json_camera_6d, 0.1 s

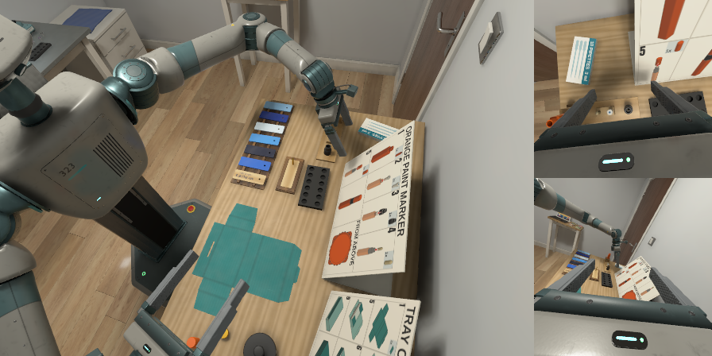R -98 176 521, 54 -71 46, 78 21 -59, 128. L 269 -140 954, 50 56 67, -29 83 -48, 128. Base. Camera 867, -10 -53 -84
{"right": {"position": [-0.098, 0.176, 0.521], "rotation": [-0.317, -0.673, -0.668, 0.783, 0.212, -0.585], "gripper": 0.128}, "left": {"position": [0.269, -0.140, 0.954], "rotation": [0.820, -0.046, -0.571, -0.287, 0.829, -0.480], "gripper": 0.128}, "base": [0.000, 0.000, 0.000]}

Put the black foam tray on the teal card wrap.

{"right": {"position": [-0.099, 0.177, 0.520], "rotation": [-0.318, -0.673, -0.668, 0.782, 0.211, -0.586], "gripper": 0.128}, "left": {"position": [0.268, -0.139, 0.952], "rotation": [0.820, -0.046, -0.571, -0.287, 0.829, -0.480], "gripper": 0.128}, "base": [-0.004, 0.008, -0.007]}
